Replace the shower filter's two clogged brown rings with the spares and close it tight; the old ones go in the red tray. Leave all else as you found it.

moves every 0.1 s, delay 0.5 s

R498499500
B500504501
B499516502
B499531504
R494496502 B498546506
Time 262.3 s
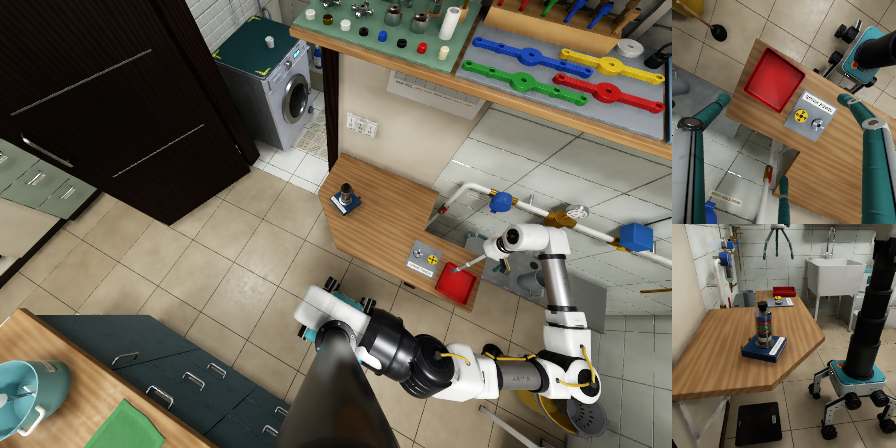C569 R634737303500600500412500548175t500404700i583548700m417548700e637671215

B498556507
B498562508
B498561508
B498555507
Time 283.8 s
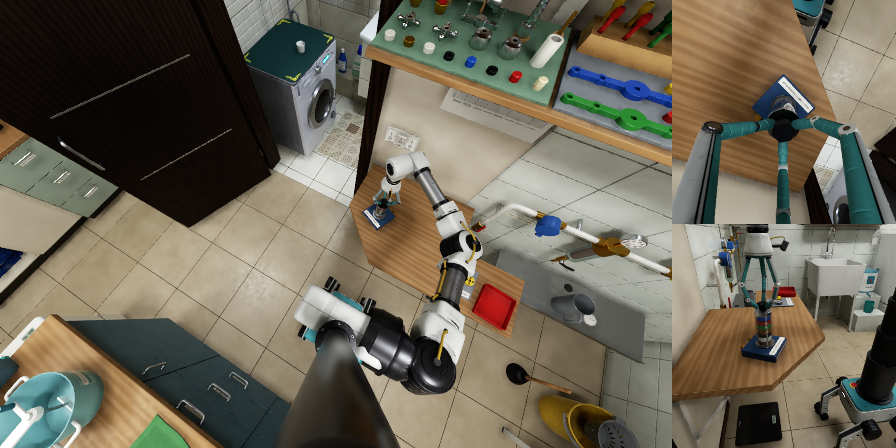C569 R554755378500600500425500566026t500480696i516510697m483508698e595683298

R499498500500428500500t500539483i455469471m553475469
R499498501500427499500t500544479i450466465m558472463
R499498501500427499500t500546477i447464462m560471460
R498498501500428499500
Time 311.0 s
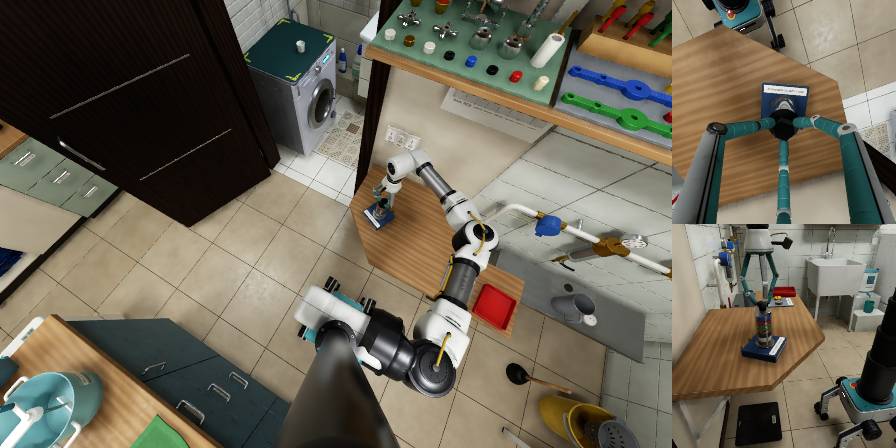C569 R554753377500600500482500598031t500478700i519511699m480511700e598667300

Rt500502499m506498498
Rt500497499i502501499m501501498
Rt500493499i506503499m498503498
R498499499500501500500t500492500i507503499m497504499
R499499499t500495500i505503500m496503500
R499499499500511500500t500499501
R500499500500532500500i500501500m497500501
R499499500500553500500
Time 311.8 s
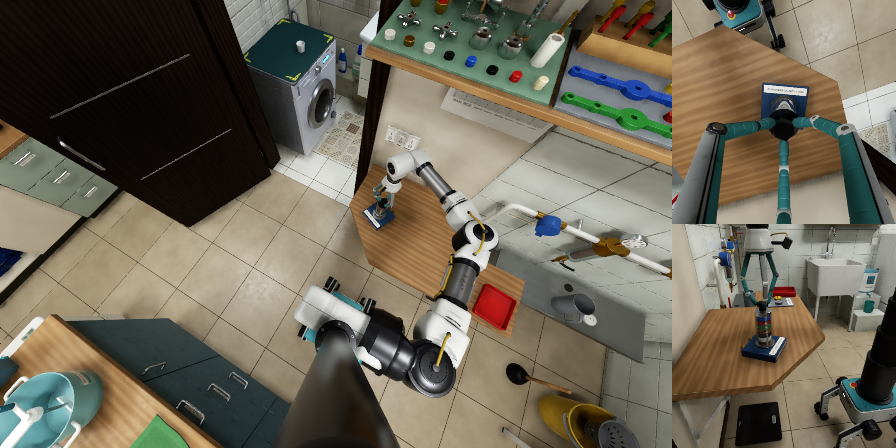C569 R554753377500600500482500598032t500478699i519511700m481511699e598667301

R499500499500567500500
R498500499500573500500
R499500499500575500500
R499500499500575500500e499507500
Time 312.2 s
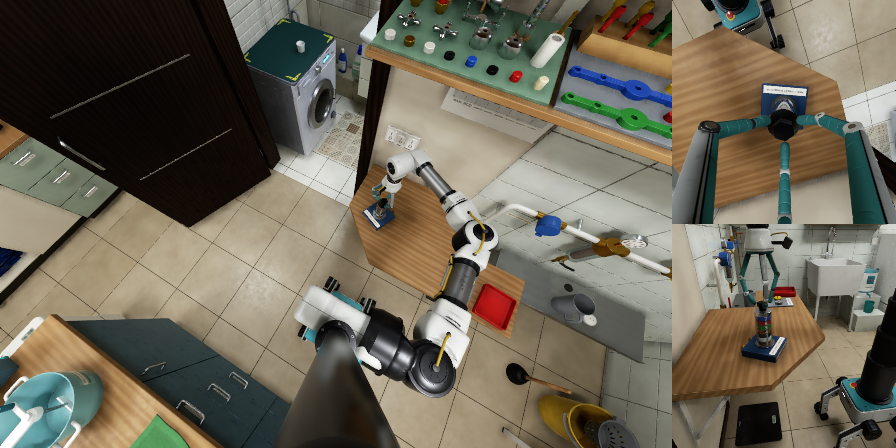C569 R554752377500600500484500599045t500470699i525514699m477515698e598667301

R499500499500575500500
R499500499500576500500
R498499500500576500500
R498499500500576500500
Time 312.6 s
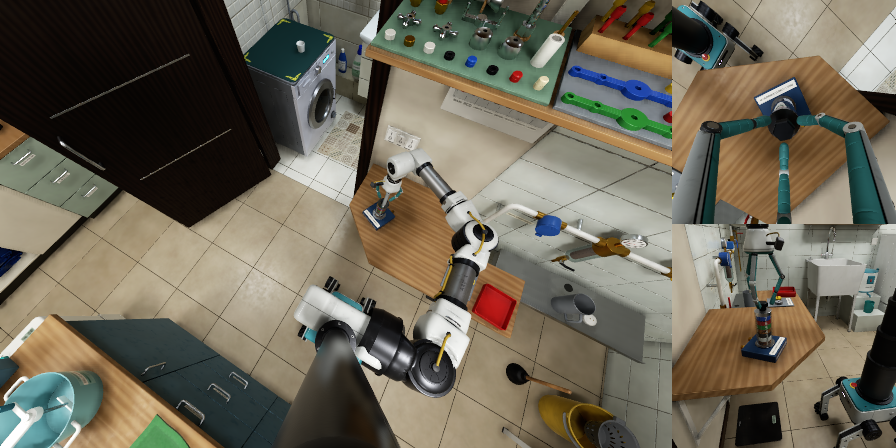C569 R554753377500600500545500589046t500471700i525515699m475515699e598667300

R498500500500575499500
R499500499500575499500
R499500499500575500500
R499499499501576500500
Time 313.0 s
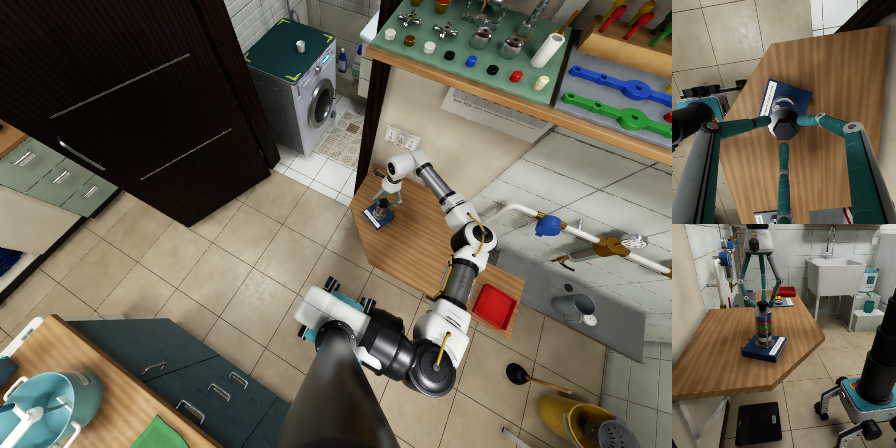C569 R554753377500600500596500529046t500471700i525515699m475515699e598669300

R499499499501576500500
R498500500500576500500
R498500500500576500500
R498500500500576500500
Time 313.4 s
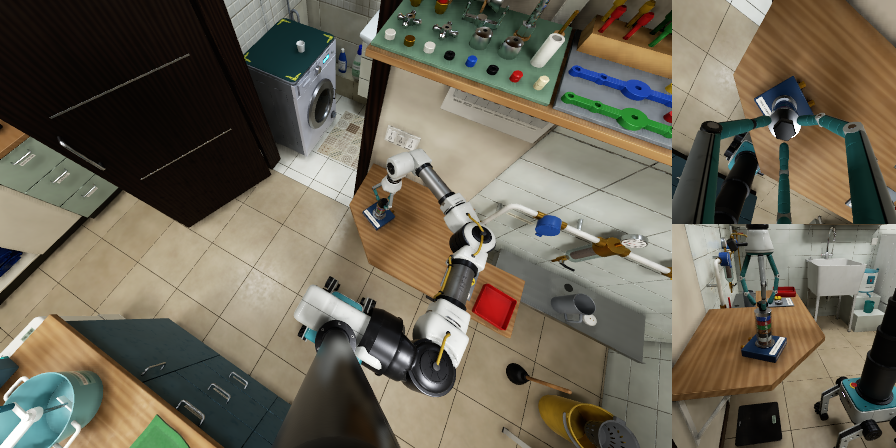C569 R554753377500600500586500450046t500471700i525515699m475515699e597670300

R499499500500575500500
R499499499500575500500
R499500499500575500500
R499500499500576500500
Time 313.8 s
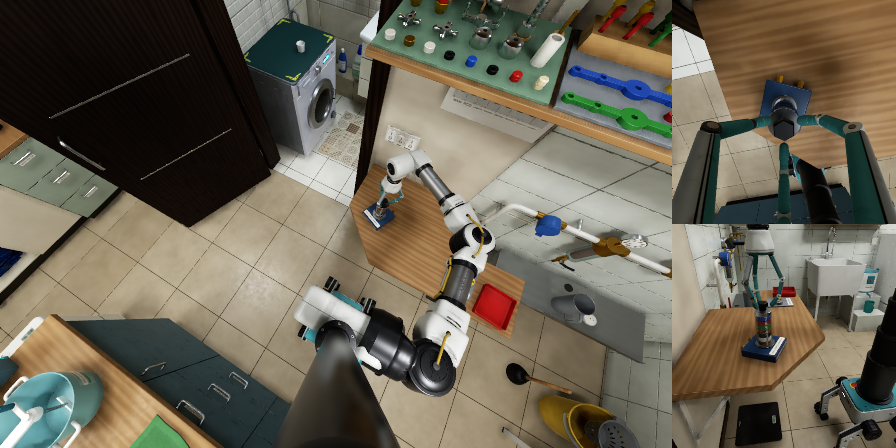C569 R554753377500600500522500403046t500471700i525515699m475515699e598671300

R498500499500576500500e498511498
R498500499500576500500
R498500500500575500500
R499499500500575500500
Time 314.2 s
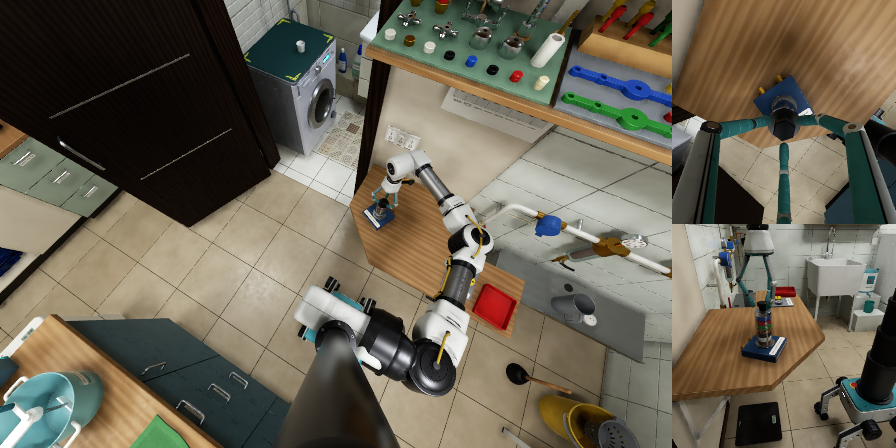C569 R554753377500600500444500417046t500471700i525515699m475515699e597673300

R499500500500576500500
R499499499500566500500
R498499499500544500500
hold
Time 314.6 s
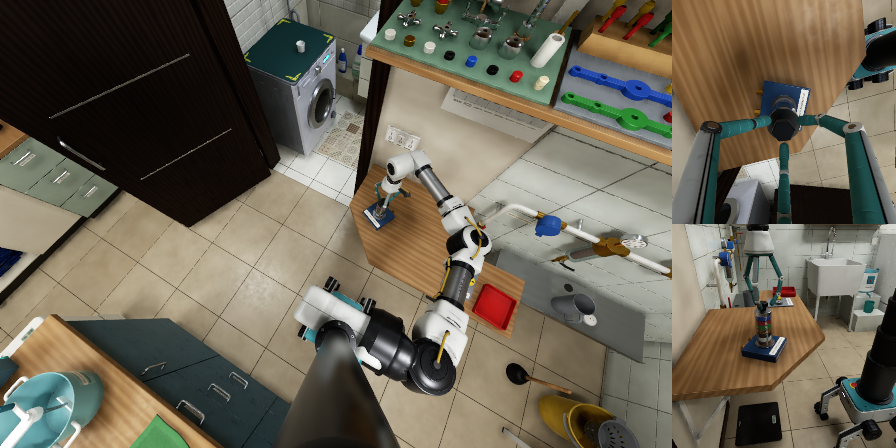C569 R554754377500600500401500484046t500471700i525515699m475515699e597675299

hold
hold
hold
Rt500503499i499499500m501499500
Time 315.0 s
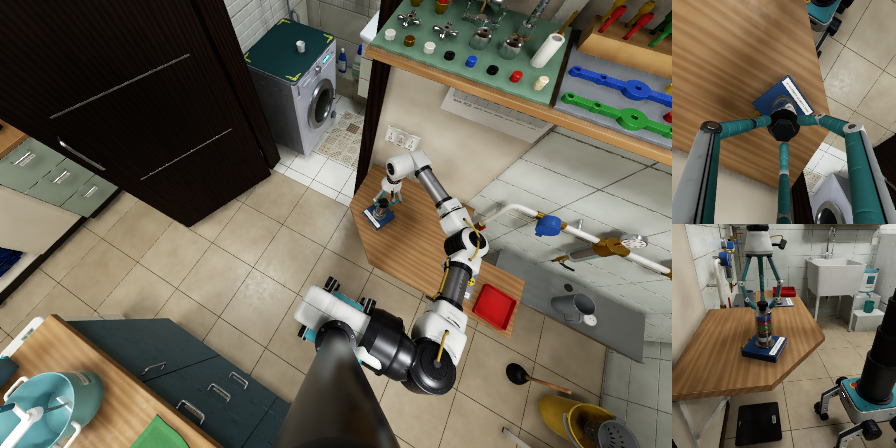C569 R554754377500600500420500560046t500471700i525515699m475515699e596678299

R499499500500498500500t500506499i497498500m504498500
R499499500500490500500m504498500
R499499500500480500500t500504500i496498500m504498500
R499499499500462499500t500504500i497498500m504498500
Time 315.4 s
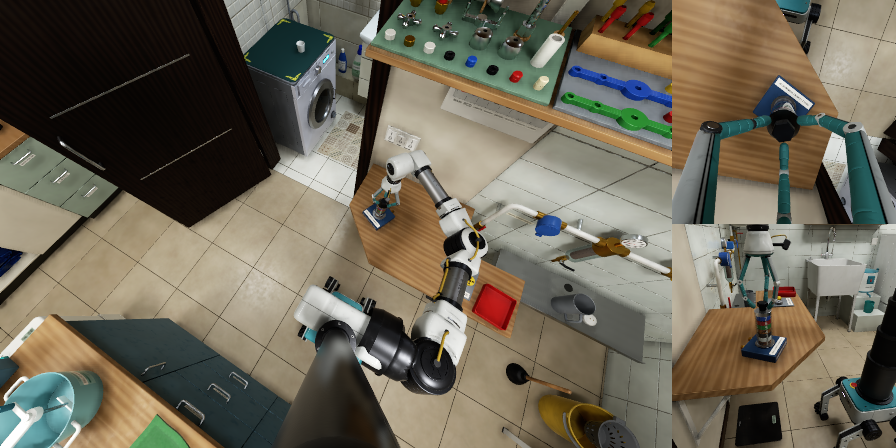C569 R554754377500600500433500574046t500471700i525515699m475515699e596678299

R499499499500446499500i497498500m504498500
R499499499500435499500t500499500i500500501m500499500
R498498500500430500500t500511497i486492496m514492495
R498498500500428500500t500522492i473485489m528485488
R498498500500427500500t500526490i470482486m533484486
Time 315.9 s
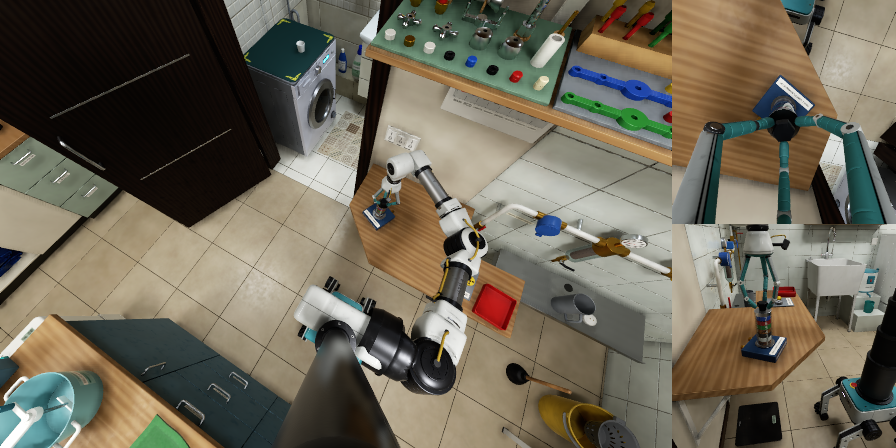C569 R554754377500600500427500569036t500477699i522513699m479513699e596678299

R498498500500427500500t500527490i468482485m534483485
R497498499500427500500t500529489i465480483m536480483
R497498499500427500500t500531487i461478479m539477479
R498498499500427500500t500534485i457476477m542476477
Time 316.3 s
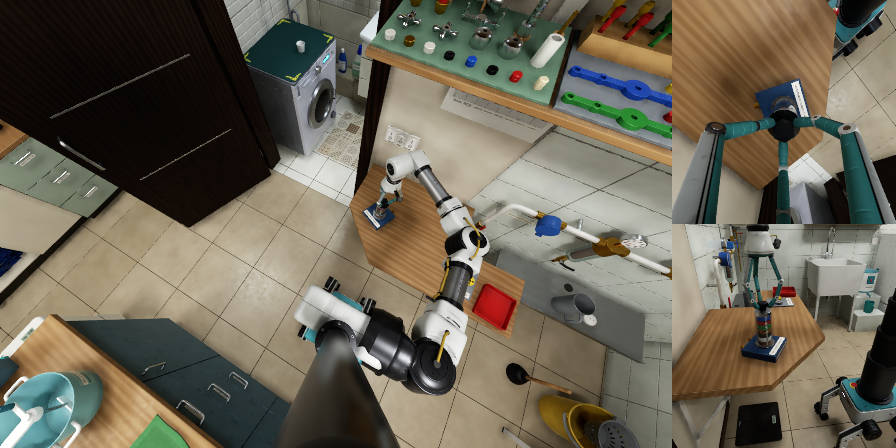C569 R554754377501600500401501514031t500478699i519511699m480510699e597676299

R498498499500427500500t500533486i458478478m540476478
R498497499500427500500t500534486i457477477m541475477
R498497499500427499500t500534485i456476475m543474476
R498497498500427499500
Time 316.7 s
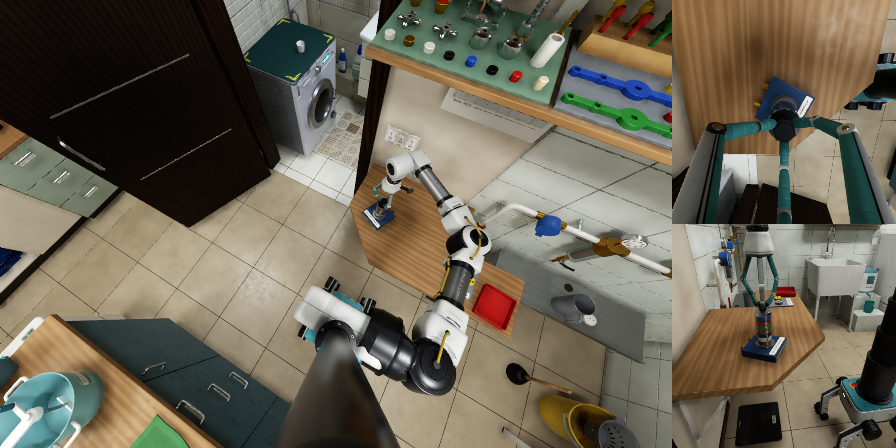C569 R554754377500600500420500439026t500481698i518509699m483510698e597674299

R498497499500427500500
R498497499500427500500t500531488i459478479m539476479
R499497499500426500500t500536485i454475474m544473475
R499497499500426500500t500532487i457477477m541474477
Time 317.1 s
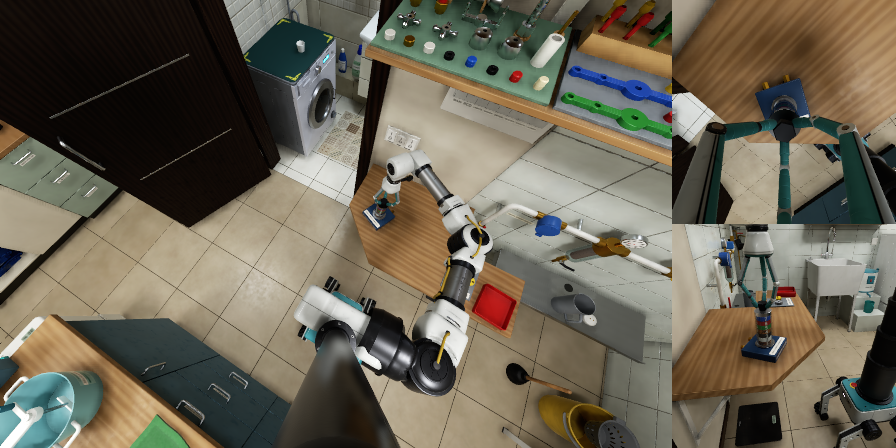C569 R554754377500600500487500401026t500481698i518509698m484510698e597673299

R499498499500427500500t500525491i466482484m532479484
R499497499500427500500t500523492i468483486m530481486
R499497499500427500500
R499498499500427500500i468483485
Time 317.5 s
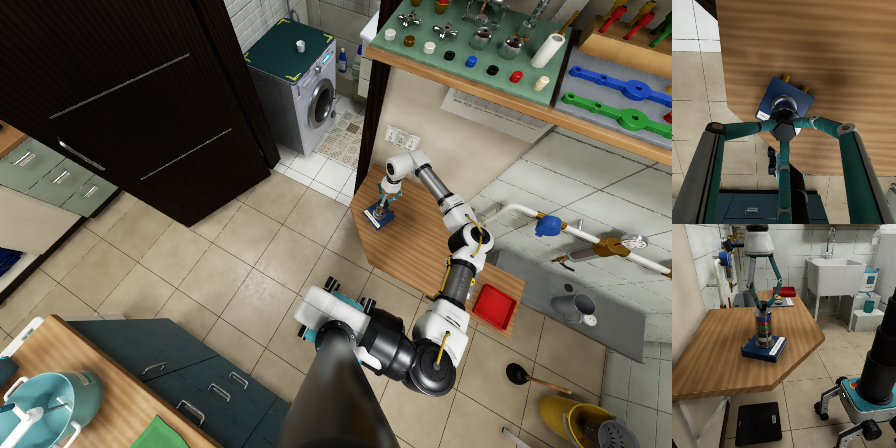C569 R554754377500600500561499421026t500482697i518510698m484511698e597671300

R499498499500427500500
R499498500500427500500
R498498500500427500500
R498498500500427500500
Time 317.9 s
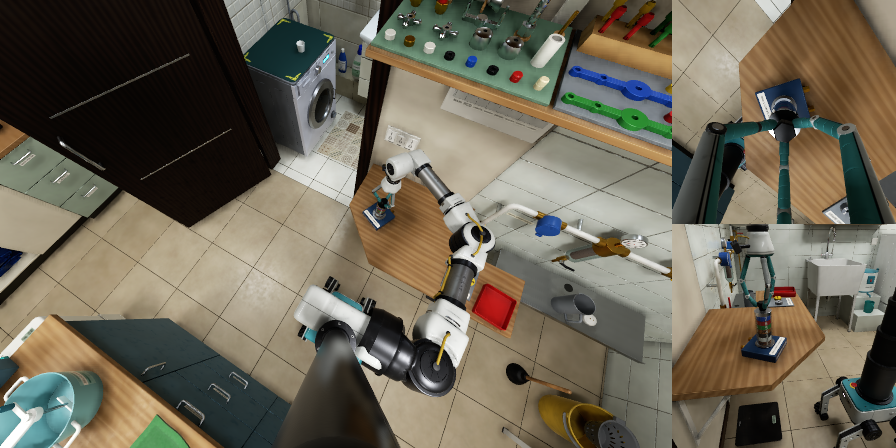C569 R554754377500600500599500488026t500481698i518510699m483510698e597670300

R498498500500427500500t500526491i466482484m534480484
R498498500500430500500t500529489i462479481m538478481
R498498500500449500500t500533486i458477477m542476477
R498498500500470500500t500534486i457476476m543475476
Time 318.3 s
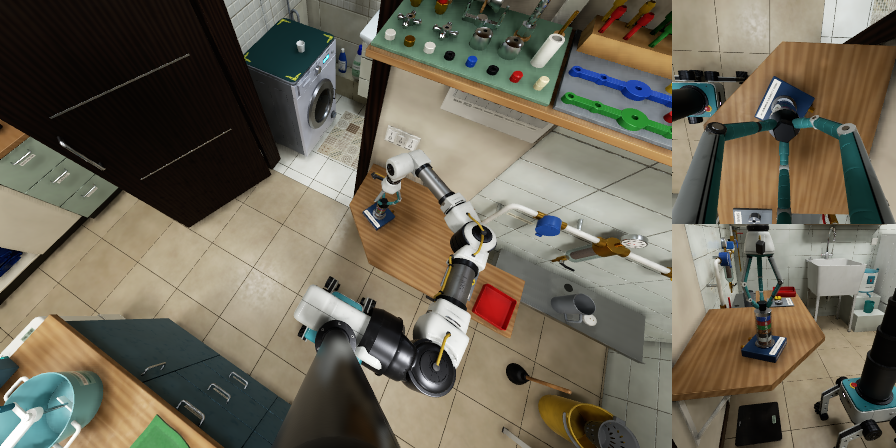C569 R554754377500600500578500562026t500481698i517510699m483510698e598669300

Rt500533486
hold
hold
hold
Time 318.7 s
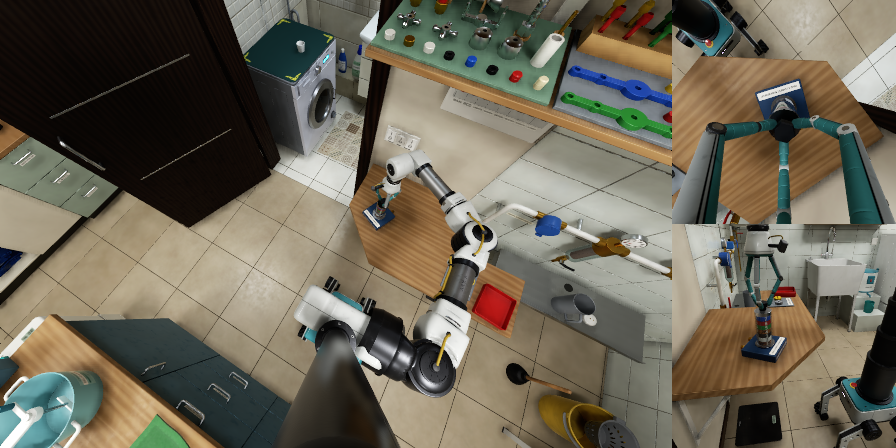C569 R554754377500600500512500599026t500481698i517510698m483510698e598668300

Rt500517494i477487491m523487491
R498498500500501500500t500499500i500500501m500500501
Ri501500500m499500500
R498498499500505499500t500499500i501501500m499501500
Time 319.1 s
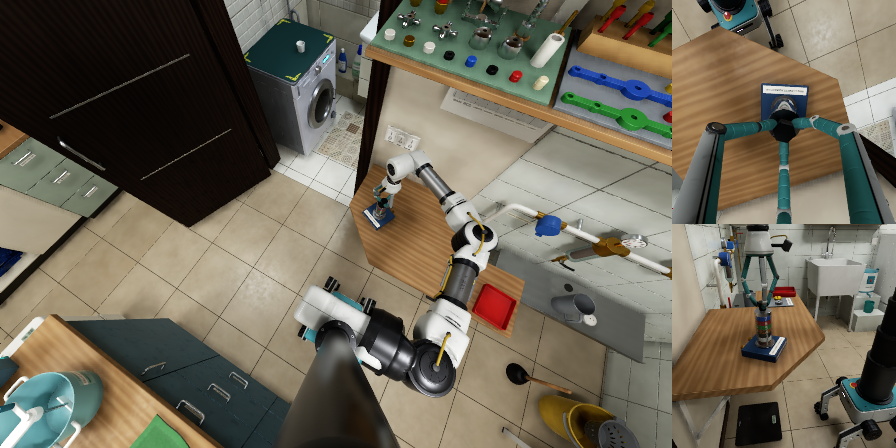C569 R554754377500600500486500599026t500481698i517510698m483510698e598668300

R498499499500524499500t500499499i501501499m499501499
R498499499500545500500t500498500i502502500m499501500
R498499499500563500500t500498500i502502500m498501500
R499499499500571500500t500499500
R499499499500574500500i501501500
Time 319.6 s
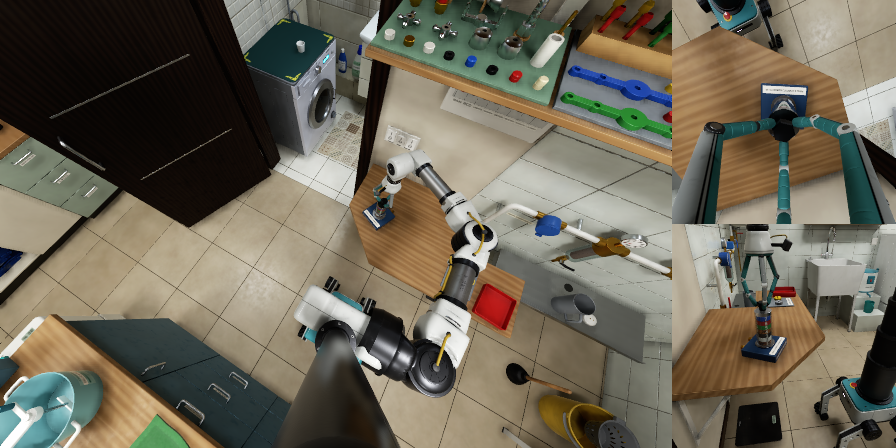C569 R554754377500600500486500599031t500478698i519510699m481511699e598668301

R499499499500575500500t500498501i502501500m498501500
R499499499500575500500
R499499500500575500500t500498501
R499499500500575500500t500498500i501501500m499501500
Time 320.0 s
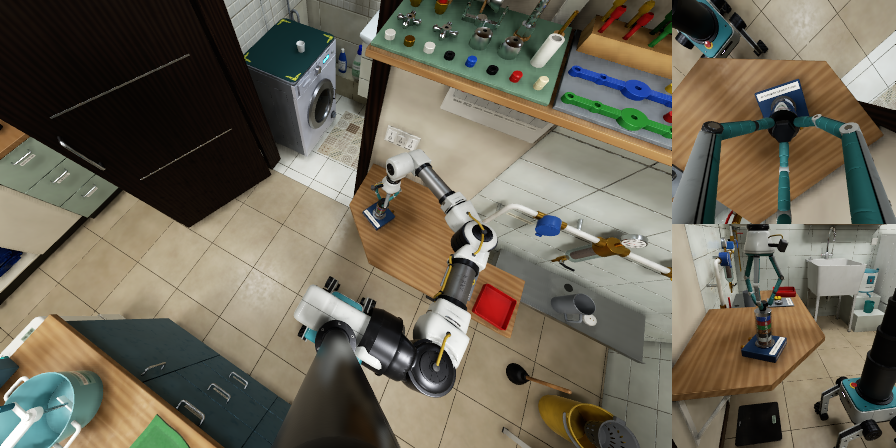C569 R554754377500600500532500595035t500476698i521512699m479512699e597668301

R498499500501576500500t500498501
R499499499501576500500i501501501
R499499499501576500500
R499499499500575500500m499500500
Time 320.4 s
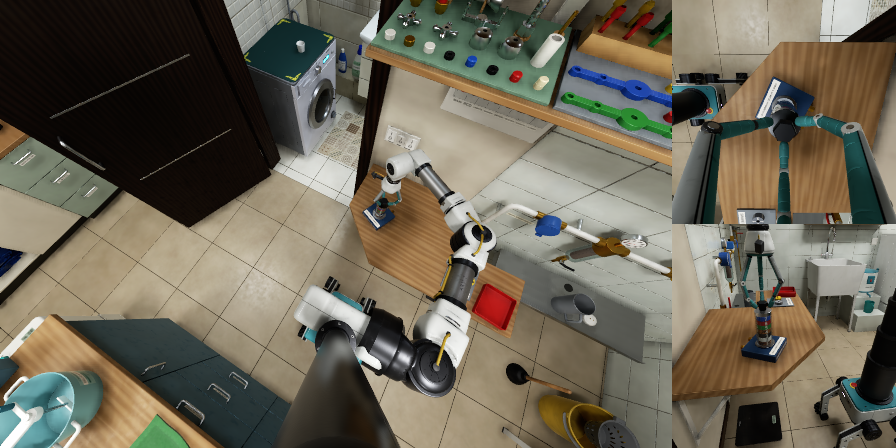C569 R554754377500600500590500543039t500474699i523513699m477513699e597669301

R498499500500575500500
R498499500500575500500
R498499499500575500500
R499499499500575500500
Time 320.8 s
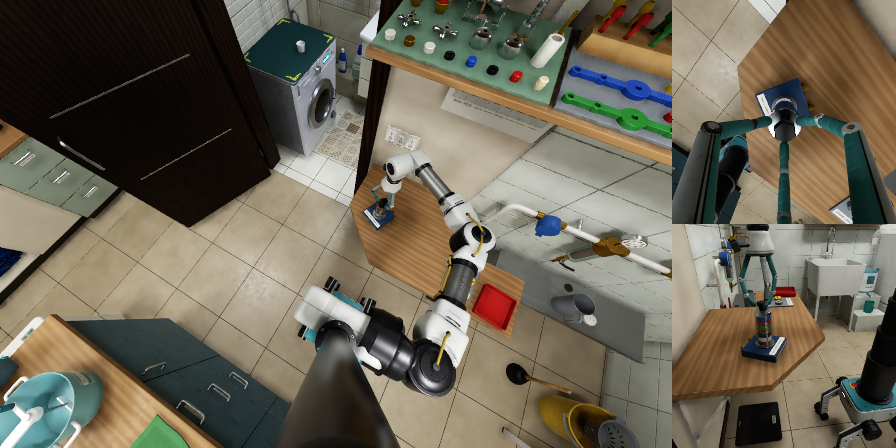C569 R554754377500600500593500463042t500472700i524514699m477514699e597670300

R499499499500575500500
R499499500500576500500e499509498
R499499500500576500500
R498499499500576500500
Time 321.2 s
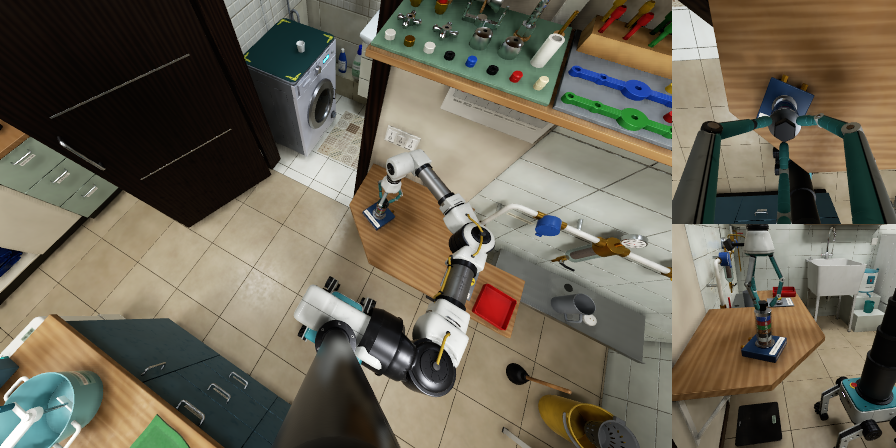C569 R554754377500600500537500407043t500472700i524514700m476514699e597671300

R499499499500575500500
R498499499500575500500
R499499500500575500500
R499499500500575500500
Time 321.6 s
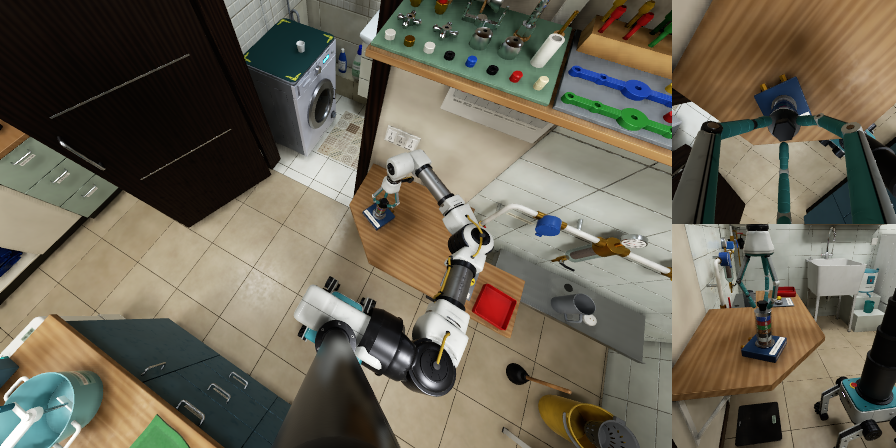C569 R554754377500600500458500409043t500472700i524514700m476514699e597672300

R498499500500575500500
R498499499500576500500
R498499499500572500500
R499499499500553500500
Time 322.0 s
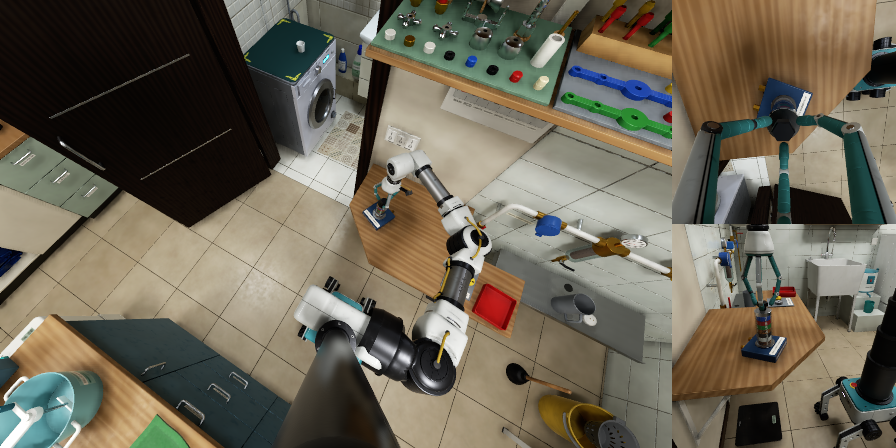C569 R554754377500600500405500469043t500472700i524514700m476514699e597675299

R499499500500531500500
hold
hold
hold
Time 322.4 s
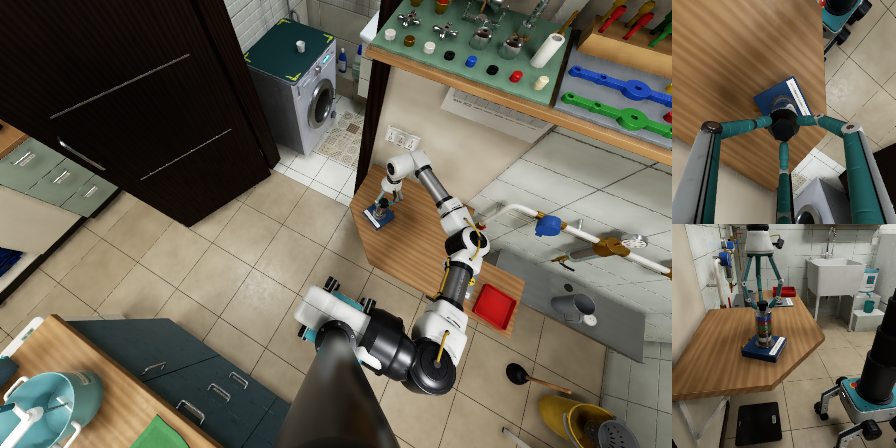C569 R554754377500600500412500548043t500472700i524514700m476514699e597676299

hold
R499499499500499500500t500505500i495497500m504498501
R499499499500497500500
R499498499500490500500t500505500i495497500m504498500
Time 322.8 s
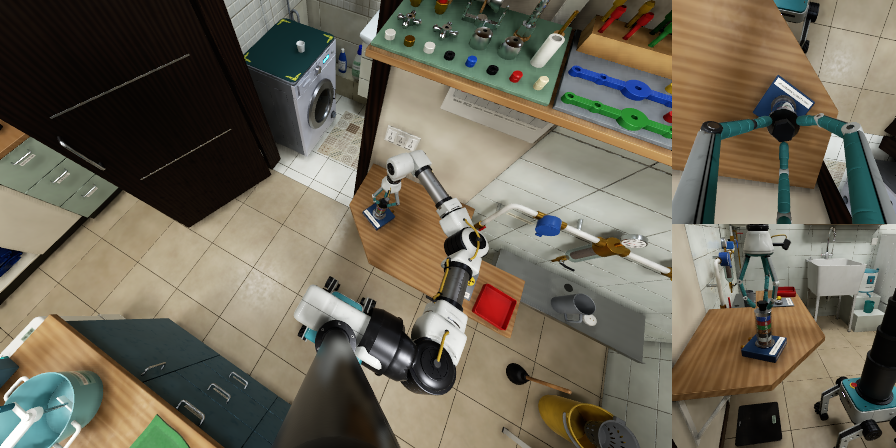C569 R554754377500600500435500576043t500472700i524514700m476514699e596678299

R498498499500479499500t500505499i494496498m506496498
R498498500500462499500t500520494i476486491m524486491
R498499500500446499500t500504499i495497499m505497499
R499498500500435500500t500512496i485490495m516492495
R499498500500429500500t500520493i476485490m525487490
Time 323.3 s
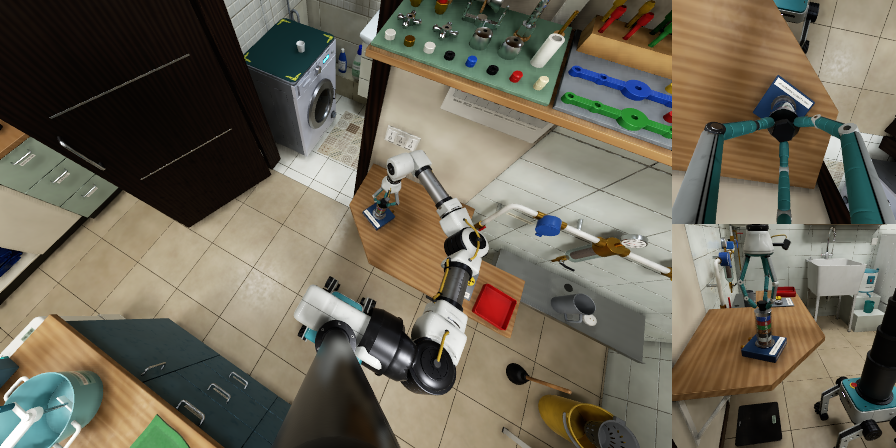C569 R554754377500600500434500575034t500477700i520512700m479512700e597678299

R499499500500427500500t500518494i479487491m522489492
R498498500500427500500t500515495i482488492m519491493
R498498500500427500500t500513496i484489493m517492494
R498498500500427499500t500512497i485490495m515493495
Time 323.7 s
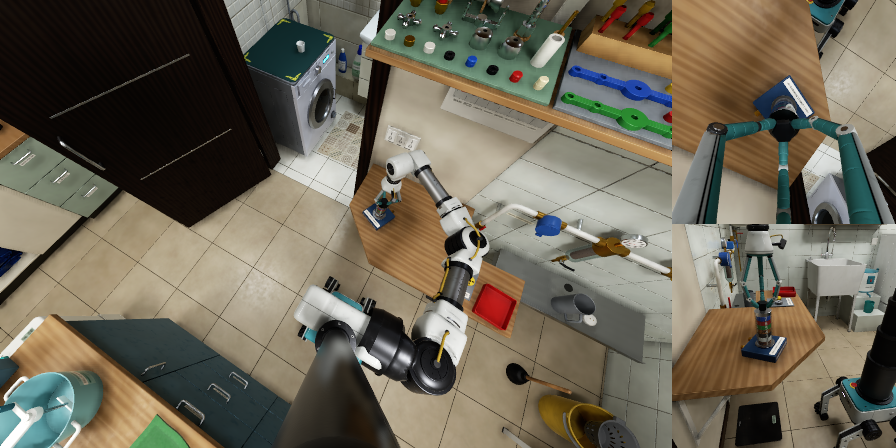C569 R554754377501600500409500543027t500480699i516510699m482509699e597677299

R498498500500426499500
R497498500500426499500
R497499499500426500500t500510497i486491495m513493496
R498499499500427500500t500508497i488492495m511495496
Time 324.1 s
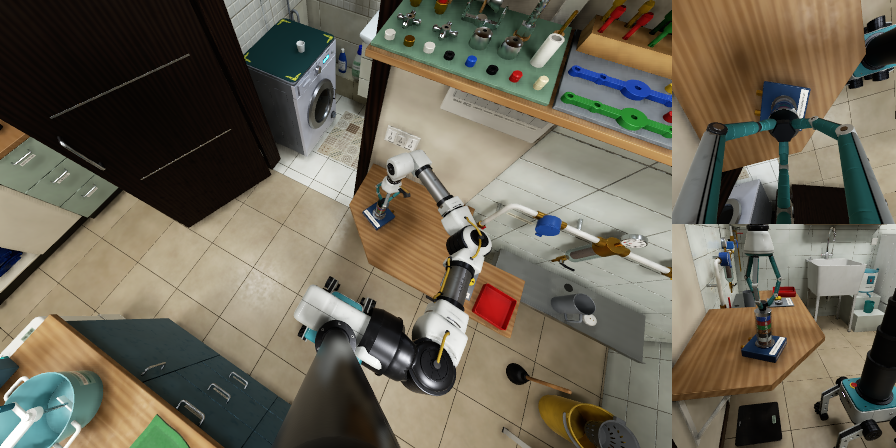C569 R554754377500600500406500467026t500481699i516510699m483510699e597675299

R498499499500427500500t500507498i490493496m509496497
R498499499500427500500t500507498m508496497
R498498500500426500500t500511497i485491495m513493496
R498498499500426500500t500516495i479488492m519490493
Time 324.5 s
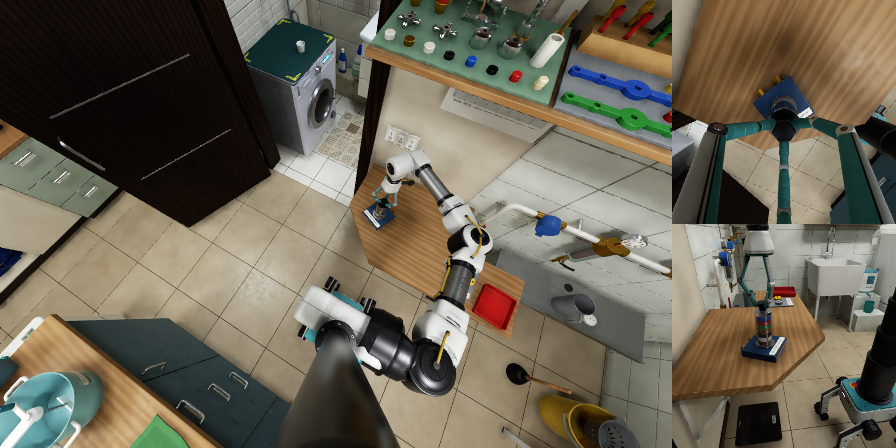C569 R554754377501600500458500409026t500481699i517510699m483510699e597673300

R498498499500426500500t500516495i478487491m520489492
R498498499500427499500i480487492m519489493
R498498499500427500500t500513496i482488493m518490494
R498498499500427500500m517491494
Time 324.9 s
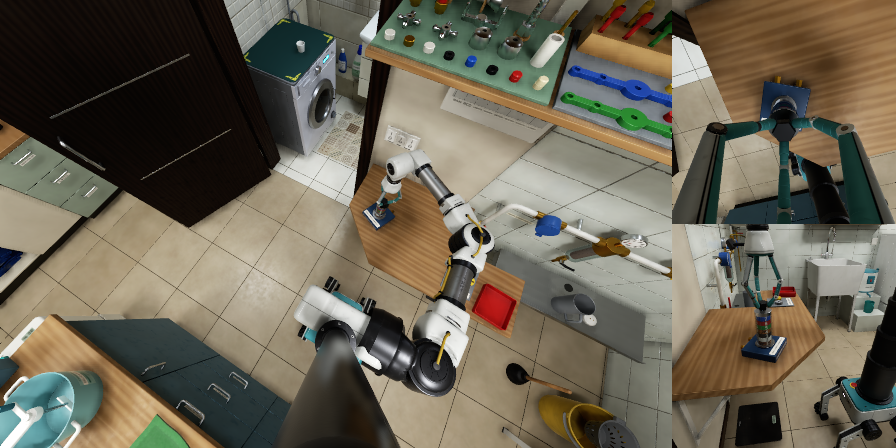C569 R554754377500600500535500406027t500480699i517510699m483510699e597671300

R498498499500426500500t500512496i483489493m516491494
R498498499500426500500t500511497i484489494
R498498499500426500500i483489494
R498498499500427500500t500512497i482488493m517491494
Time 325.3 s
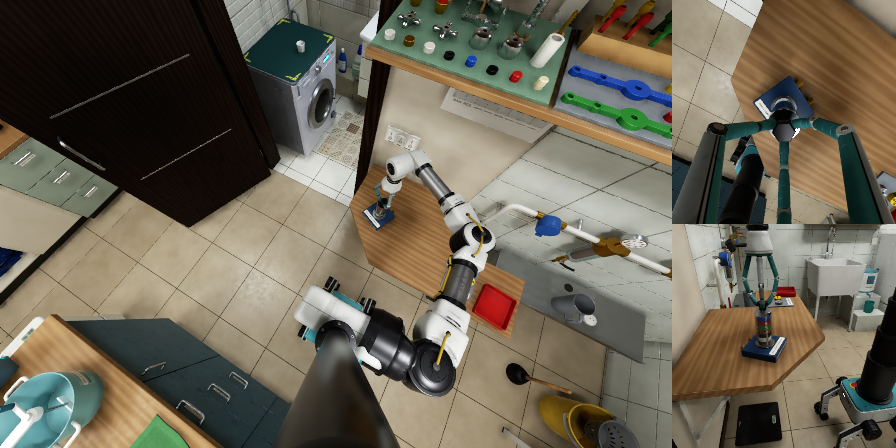C569 R554754377500600500591500459026t500481698i516510699m483510699e597670300

R498498499500427500500
R498498499500427499500i484489493
R498498499500426499500t500510497i486489494m515493495
R498498499500430499500t500509497i488491495m513494495
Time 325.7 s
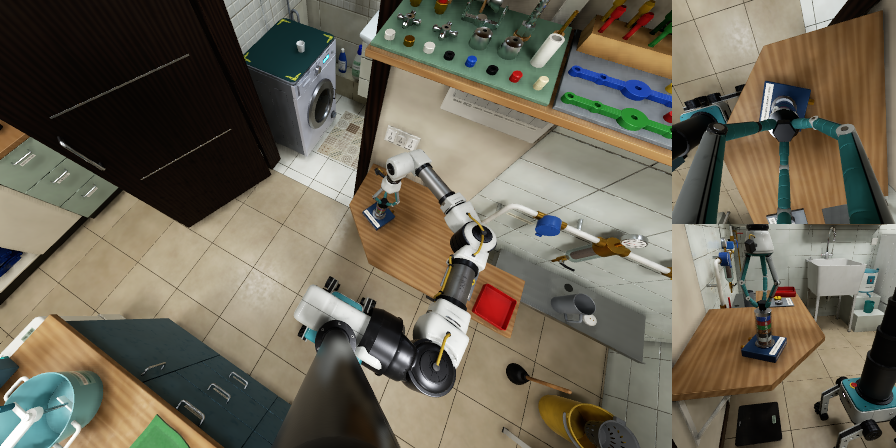C569 R554753377500600500593500537026t500481698i517510699m483510699e597669300

R499498500500448500500t500508498i489491496m512494496
hold
R499499500t500510497i486490495m516493495
Ri487490495m515494495
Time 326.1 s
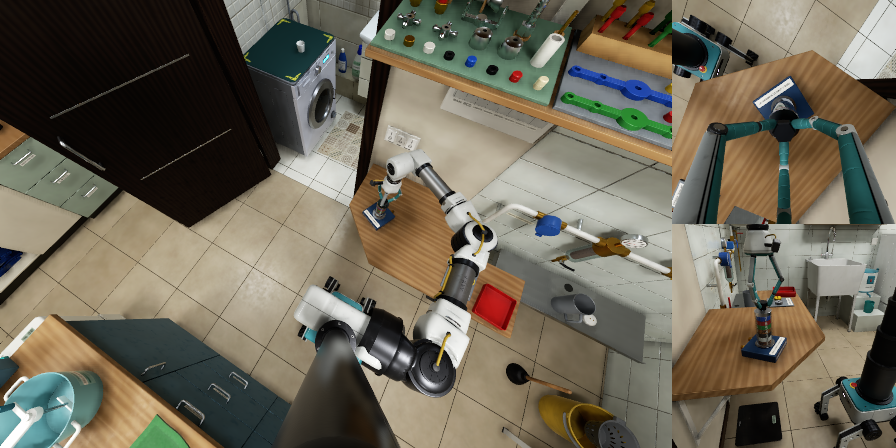C569 R554753377500600500539500592026t500481699i516510699m483510699e597668300

Rt500510497i487491495m514494495
Rt500509498i488491496m513495496
Rt500505499i494496498m507497498
Rt500500499i499500500m500500501
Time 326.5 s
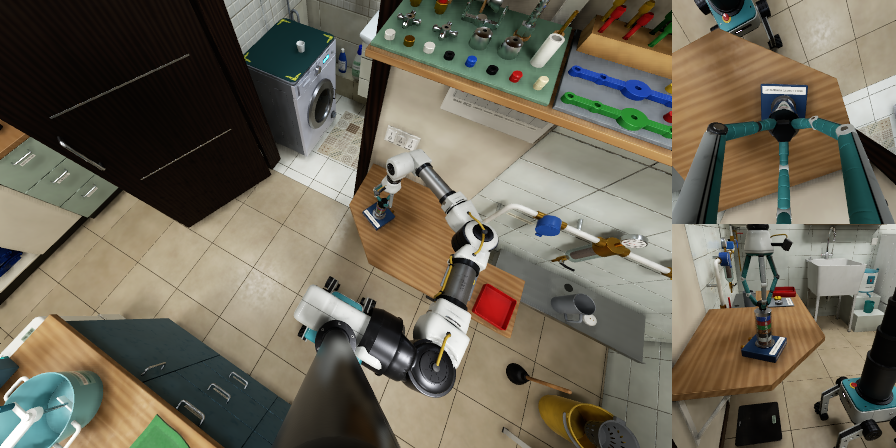C569 R554753377500600500486500599026t500480699i516510699m482510699e598667300

R498499499500501499500t500499500i501500500m499500500
Rt500499500i501501500m499501500
R498499499500512500500t500498500i502501499m498501499
R499499499500533500500t500497500i502501500m498501500
R499499500500553500500t500495500i505503500m496503500
R499499500500565500500
R499499500500570500500t500497500i504502500
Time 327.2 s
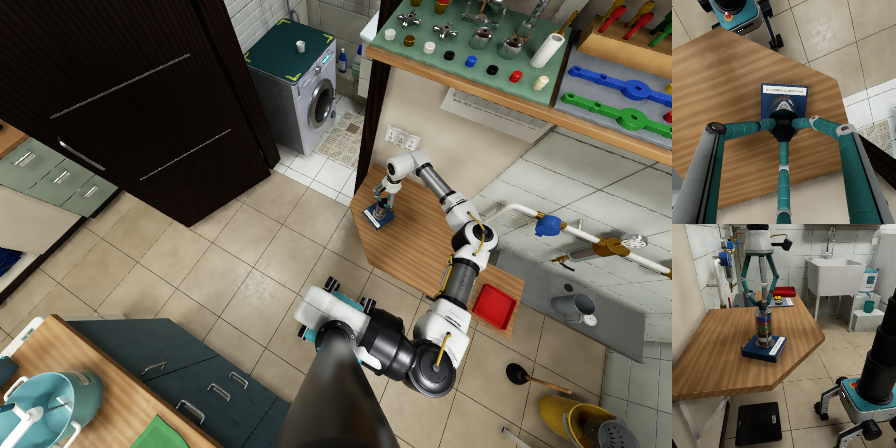C569 R554753377500600500485500599029t500479699i517510699m481511700e598667301

R499499499500572500500
R499499499500572500500
R499499499500572500500
R498499499501572500500
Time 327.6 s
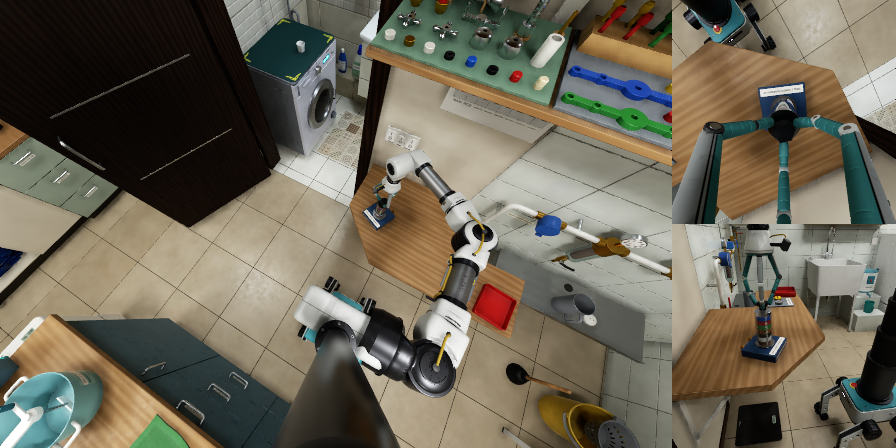C569 R554753377500600500512500599036t500475699i520512699m479512699e598668301

R498499499501573500500
R498499499501573500500
R499499500500572500500
R499499500500572500500
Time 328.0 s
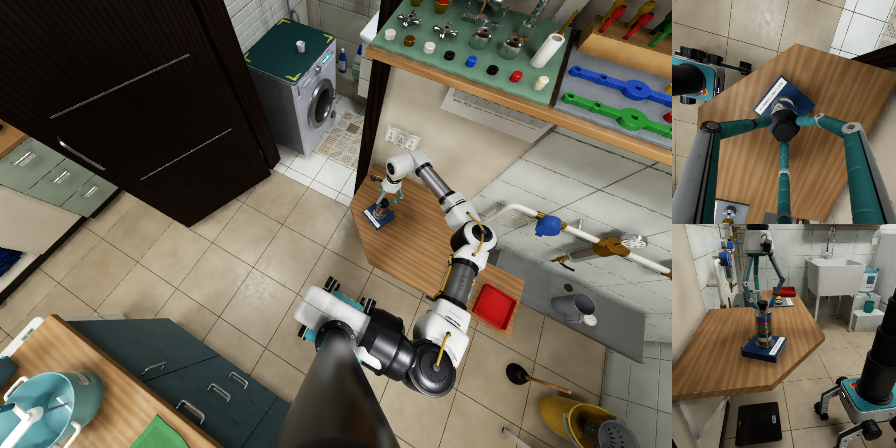C569 R554753377500600500577500564042t500472699i524514699m476514699e597668301

R499499500500572500500
R499499499500572500500
R499498499500572500500
R498498499500573500500
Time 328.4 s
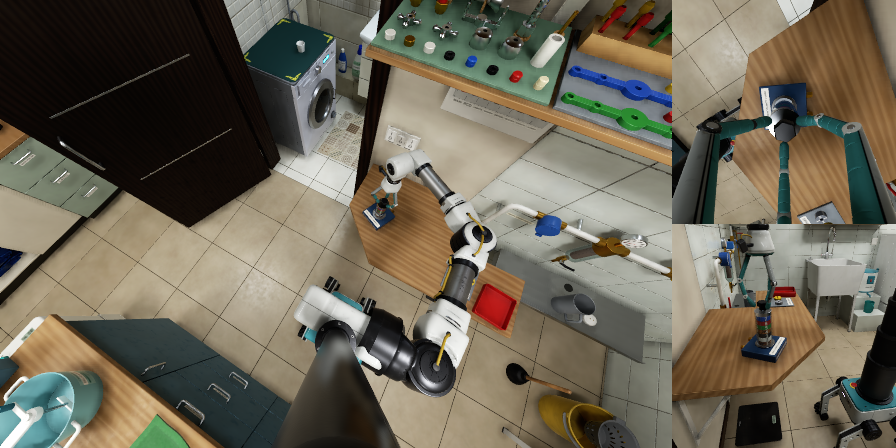C569 R554753377500600500600500491042t500472699i524514699m476514699e598669300

R498499500500573500500
R498499499500573500500e498508500
R498499499500572500500
R499499499500572500500
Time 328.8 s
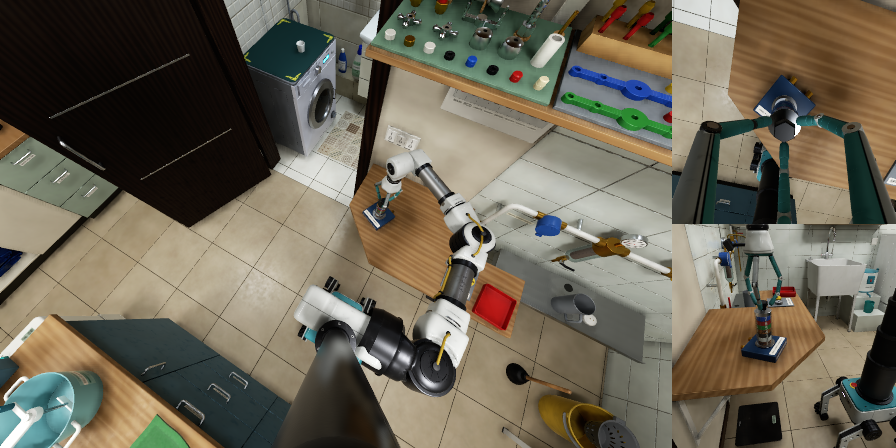C569 R554753377500600500564500423043t500472699i524514699m476514699e597670300

R499499500500572500500
R499499500500572499500
R498499500500572500500
R498499499500572500500
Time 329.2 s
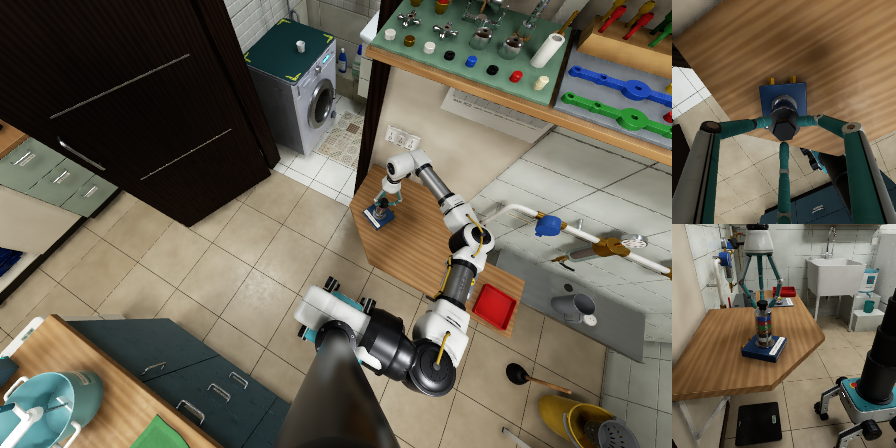C569 R554753377500600500491500400043t500472699i524514699m476514699e597671300

R499499499500573500500
R499499499500573500500
R499499500500573500500
R498499500500561500500
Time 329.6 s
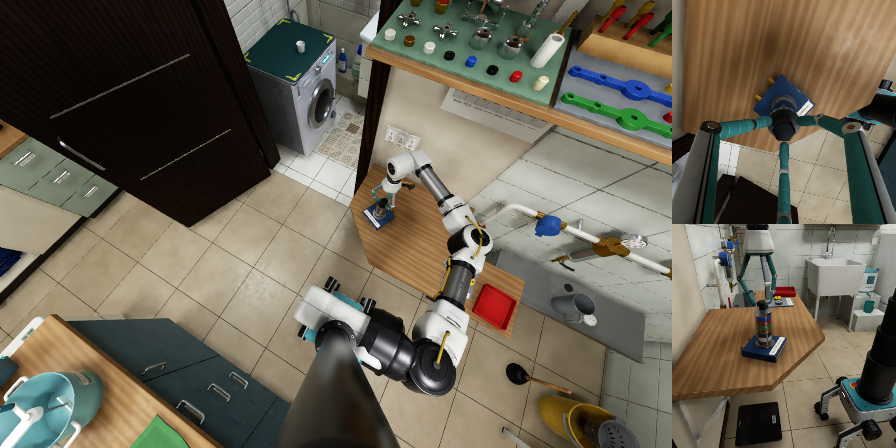C569 R554753377500600500424500435043t500472699i524514699m476514699e597674300

R498499500500540500500
R499499499
hold
R499499499
